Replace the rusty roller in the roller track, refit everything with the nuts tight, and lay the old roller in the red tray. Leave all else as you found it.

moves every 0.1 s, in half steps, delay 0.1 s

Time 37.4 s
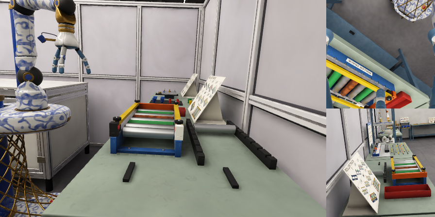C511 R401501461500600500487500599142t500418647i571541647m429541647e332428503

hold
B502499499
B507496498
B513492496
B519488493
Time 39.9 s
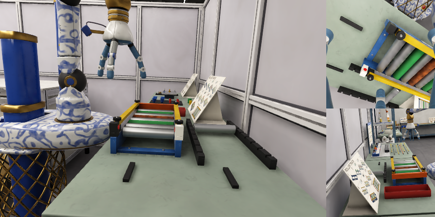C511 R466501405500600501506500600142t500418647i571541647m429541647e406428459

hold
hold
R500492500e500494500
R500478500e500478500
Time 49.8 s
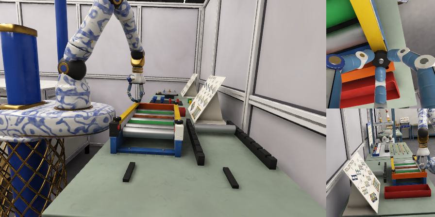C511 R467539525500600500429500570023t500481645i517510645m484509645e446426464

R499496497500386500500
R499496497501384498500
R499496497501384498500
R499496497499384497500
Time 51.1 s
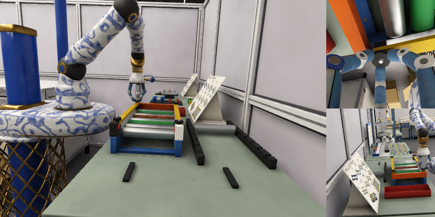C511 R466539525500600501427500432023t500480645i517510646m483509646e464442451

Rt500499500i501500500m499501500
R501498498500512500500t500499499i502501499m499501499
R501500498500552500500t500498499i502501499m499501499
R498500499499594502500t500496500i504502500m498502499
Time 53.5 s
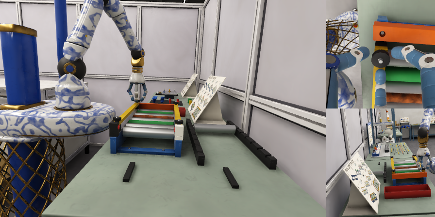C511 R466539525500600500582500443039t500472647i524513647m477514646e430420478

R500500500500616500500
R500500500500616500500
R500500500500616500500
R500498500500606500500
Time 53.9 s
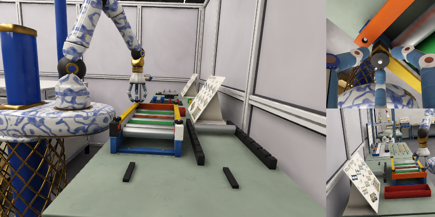C511 R466539525500600500508500400039t500472647i524513647m477514646e428420481

R498498499500568500500
R498500499
hold
R501500498500500500500
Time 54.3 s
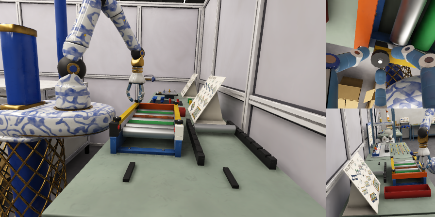C511 R466539525500600500468500405039t500472647i524513647m477514646e427420482

Rt500503500i497499500m502499500
R502500501500498500500t500505500i495498500m504498500
Rt500505500
R502500501500498500500t500505500i496498500m504498500
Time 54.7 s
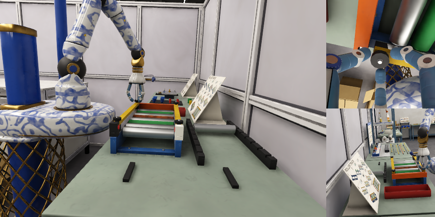C511 R467539525500600500468500405033t500476647i521512647m479512646e427420482

R500498500500498500500t500502499i497498499m502499499
R500498500500498500500t500507497i491494496m509495496
R500500500500490500500t500502499i498498499m502499499
R500500500500448500500t500506498i493496497m507496498
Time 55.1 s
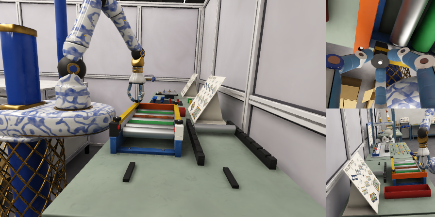C511 R467539525500600500470500404025t500479646i517510646m482511645e427420482

R500498500500404500500t500510496i488493494m512493495
R498500499501386498500t500512495i486491492m515492493
R498500499501386498500t500513494i484490491m516491491e512502486
R499500497500382500500t500514494m517491491
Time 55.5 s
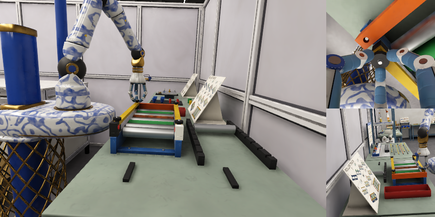C511 R467539525500600500539500408023t500480646i516509646m483510646e428420481

R501500498500384500500t500513494m516491491
R499500497500382500500i484492491m515492492
R499500497500384500500
R499500497500384500500t500512495i484493492m514492493
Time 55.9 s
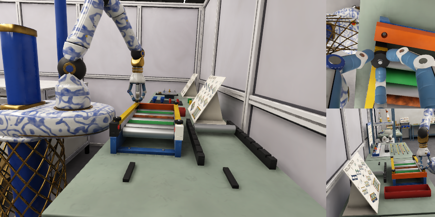C511 R466539525500600500596500473023t500480646i517509646m483510645e431420478

R499500497500382500500
R501500498498382499500
R501500498498382499500e521506480
R501500498500384500500i486493493m513492493
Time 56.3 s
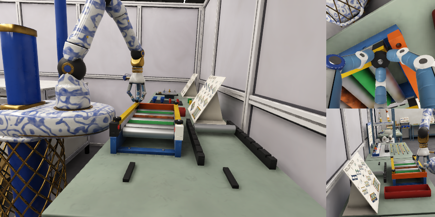C511 R466539525500600500581500558023t500480646i516509646m483510645e434421475

R501500498500384500500t500510496
R501500498500382500500
R503500499500384500500i487493494m512492494
R503500499500384500500e534514470
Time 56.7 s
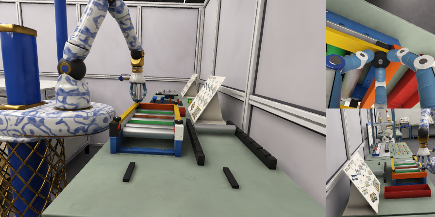C511 R466539525500600500505500600023t500480646i516510646m483510646e438423470

R501500498501384498500t500509496i488493494
R501500498501382498500m511493494
R500500500500384500500t500508497
R502500501500384500500i490494495m511494495e549534464
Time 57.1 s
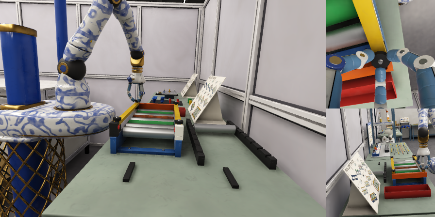C511 R466539525500600500426500567023t500480646i516510646m482510646e445426464

R502500501501384498500
R500500500501384498500t500508497
R499500502499384497500t500507497m510494495
R499500502498384499500i491495496
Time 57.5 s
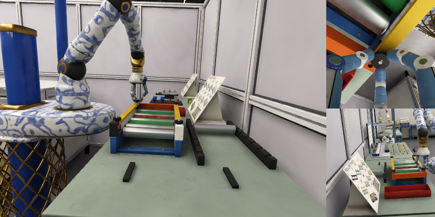C511 R466539525500600500401500485023t500480646i516510646m482510646e456434456

R500500500500392500500t500506497i492495496m509495496
R500500500500432500500
hold
R497500501500496500500t500508497i491495496m511494495
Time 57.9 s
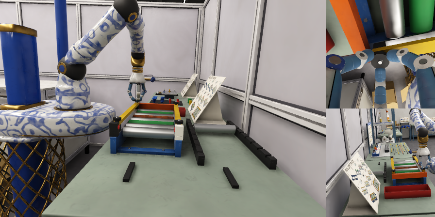C511 R466539525500600500430500429024t500480646i516510646m482510646e463442451

Rt500509496i489494494m513493493
Rt500510496i488493494
Rt500507497i491495496m510495496
R500500500500502500500t500502499i497498499m503498499
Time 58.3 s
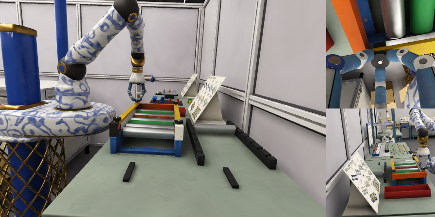C511 R466539525500600500430500429023t500480646i516509646m483510645e464442451

Rt500499500i500501500m499500500
R498500499500502500500t500499500i501501500m499501500
R500500500500512500500t500498500i501501500m498501500
R500500500500552500500t500498500i502502500m498501500
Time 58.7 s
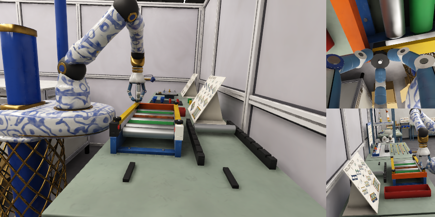C511 R466539525500600500428500430027t500478646i518510646m481511646e463442451

R498500499500594500500t500495500i505504500m495502500e471466518
R497500501500612500500i505503500m496502500
R500500500501618503500t500496500
R500500500501616503500
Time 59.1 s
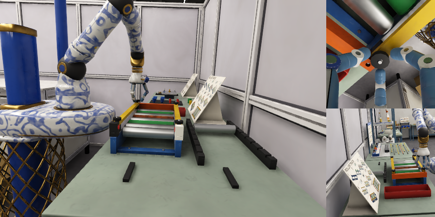C511 R466539525500600500400500493036t500474646i522513646m477513646e458435455

R500500500500616500500
R500498500500618500500i501500500
R500498500499616502500
R500500500499616502500
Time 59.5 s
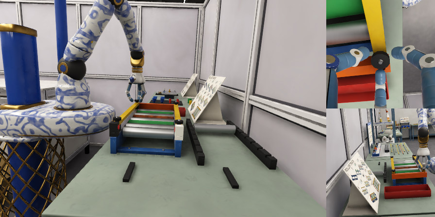C511 R466539525500600500432500573039t500472646i524514646m476513646e447427463

R502500501500618500500
R500498500500614500500
R500498500502614501500
R500500500500616500500e480492518
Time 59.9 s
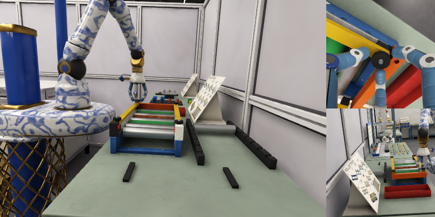C511 R466539525500600500515500599039t500472646i524514646m476513646e439423470

R500500500500616500500
R501500498500618500500
R500500500499616502500
R500498500502616501500
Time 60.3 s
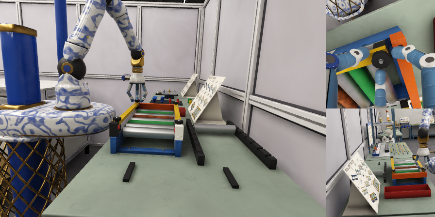C511 R466539525500600499587500550039t500472646i524514646m476513646e435421474

R501498498500616500500
R500500500500616500500
R500500500500616500500
R500500500500618500500
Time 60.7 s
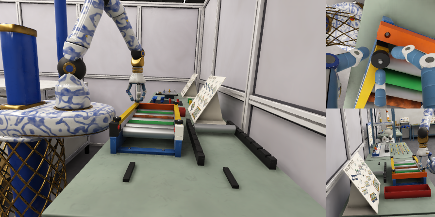C511 R467539525500600500594500465039t500472646i524514646m476513646e431420478

R500500500500618500500
R500498500500618500500
R500498500500616500500
R500500500500616500500
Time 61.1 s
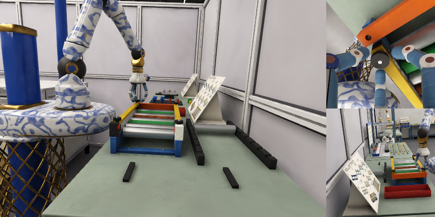C511 R467539525500600500530500405039t500472646i524514646m476513646e429420480

R500500500500608500500
R500500500500568500500
hold
hold
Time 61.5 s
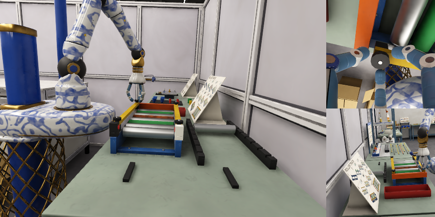C511 R467539525500600500468500405039t500472646i524514646m476513646e427420482

hold
R500498500t500504500i496498500m503499500
R500496500500498500500
hold
R500500500500498500500t500504500i496498500m503498500
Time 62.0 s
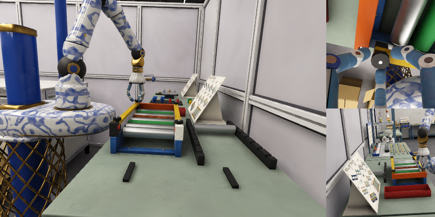C511 R467539525500600500469500405034t500475646i522512646m478513646e427420482

R500500500500496500500m503498500
R500500500500488500500t500501500i499500500m501499500
R500500500500450500500t500503499i494497498m505497498e506500490
R500500500501406498500t500509496i487493494m512493494
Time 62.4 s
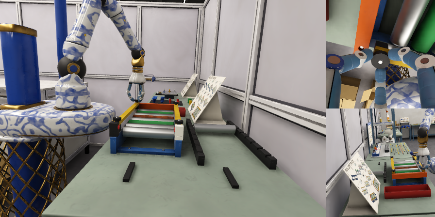C511 R467539525500600500473500404028t500478646i519511646m480511646e427420482

R501498498501388498500t500515493i480488489m519489490
R498498499500382500500t500515493
R498498499500382500500i483489490m518491491
R499498497500382500500
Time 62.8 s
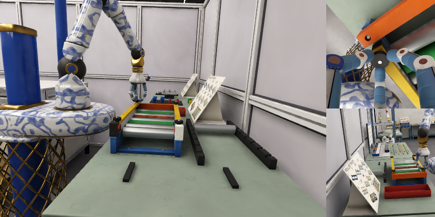C511 R467539525500600500549500413023t500480645i516510646m483509645e429420480

R499498497500382500500
R499498497500384500500
R499498497500384500500e516502483
R499498497500382500500
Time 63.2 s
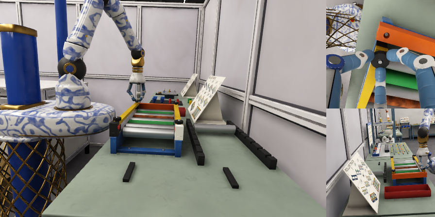C511 R467539525500600500599500484023t500480645i517509646m483509645e431420477

R501498496500384500500
R501498496500384500500
R501498496500384500500
R501498496500382500500t500513494i482491490m516490491
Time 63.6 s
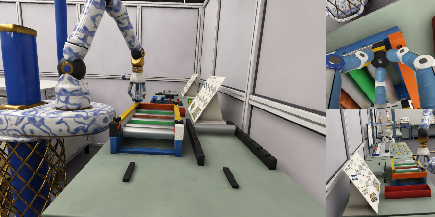C511 R466539525500600500575500567023t500480645i517509646m483510645e434421474

R501498498501382498500e525510476
R501498498501382498500
R503498497498384499500
R503498499498384499500
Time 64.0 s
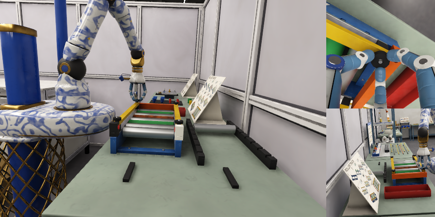C511 R466539525500600501494499600023t500481645i516510646m483509645e439423469

R503498499500384500500t500511495i484491491m516491491
R503498499501386498500e540524464
R503498499501382498500
R503498499500384500500
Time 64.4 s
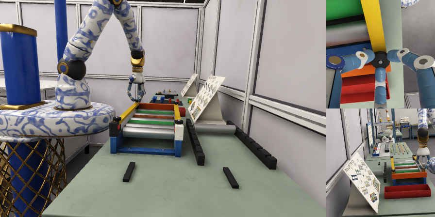C511 R466539525500600500419500559023t500481645i516511646m482510645e447427462

R503498499500384500500
R500498500501382498500
R500498500501386498500
R500498500499394497500
